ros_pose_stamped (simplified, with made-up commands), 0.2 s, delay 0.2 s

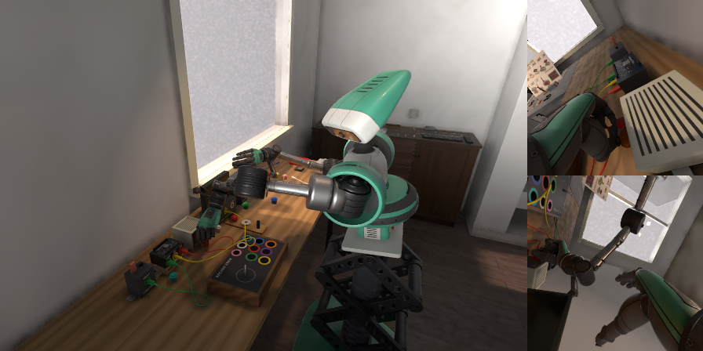R 567 13 280, 79 60 -14, -53 77 34, 96, tips 15 -12 123, 21 106 124, 4 106 125, -13 107 122, -28 104 102. L 582 252 39, 6 11 -99, 15 -98 -10, 0, tips 14 -40 106, 19 -53 108, 6 -44 64, -10 -43 56, -22 -41 51. Base. Camera -35 992 746, 39 -82 -41, -90 -43 0
right_pose: {position: {x: 0.5673, y: 0.0132, z: 0.2802}, orientation: {x: -0.112, y: 0.745, z: 0.317, w: 0.576}}
right_gripper: {position: 0.0960}
right_thumb: {thumb_x: 0.0150, thumb_y: -0.0121, thumb_z: 0.1230}
right_index: {index_x: 0.0211, index_y: 0.1057, index_z: 0.1242}
right_middle: {middle_x: 0.0040, middle_y: 0.1064, middle_z: 0.1253}
right_ring: {ring_x: -0.0125, ring_y: 0.1068, ring_z: 0.1216}
right_little: {little_x: -0.0281, little_y: 0.1044, little_z: 0.1022}
left_pose: {position: {x: 0.5817, y: 0.2523, z: 0.0393}, orientation: {x: -0.995, y: -0.072, z: -0.034, w: 0.055}}
left_gripper: {position: 0.0000}
left_thumb: {thumb_x: 0.0143, thumb_y: -0.0398, thumb_z: 0.1065}
left_index: {index_x: 0.0188, index_y: -0.0534, index_z: 0.1085}
left_middle: {middle_x: 0.0060, middle_y: -0.0443, middle_z: 0.0635}
left_ring: {ring_x: -0.0098, ring_y: -0.0431, ring_z: 0.0560}
left_little: {little_x: -0.0218, little_y: -0.0413, little_z: 0.0510}
base: {forward: 0.0000, left: 0.0000, turn_left: 0.000}

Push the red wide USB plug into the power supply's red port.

right_pose: {position: {x: 0.5699, y: 0.0130, z: 0.2785}, orientation: {x: -0.111, y: 0.746, z: 0.317, w: 0.575}}
right_thumb: {thumb_x: 0.0149, thumb_y: -0.0120, thumb_z: 0.1231}
right_index: {index_x: 0.0211, index_y: 0.1056, index_z: 0.1243}
right_middle: {middle_x: 0.0039, middle_y: 0.1063, middle_z: 0.1253}
right_ring: {ring_x: -0.0126, ring_y: 0.1067, ring_z: 0.1216}
right_little: {little_x: -0.0282, little_y: 0.1043, little_z: 0.1022}
left_pose: {position: {x: 0.5953, y: 0.2514, z: 0.0390}, orientation: {x: -0.995, y: -0.071, z: -0.038, w: 0.054}}
left_thumb: {thumb_x: 0.0196, thumb_y: -0.0545, thumb_z: 0.0968}
left_index: {index_x: 0.0227, index_y: -0.0374, index_z: 0.0981}
left_middle: {middle_x: 0.0060, middle_y: -0.0443, middle_z: 0.0655}
left_ring: {ring_x: -0.0098, ring_y: -0.0421, ring_z: 0.0580}
left_little: {little_x: -0.0208, little_y: -0.0402, little_z: 0.0533}
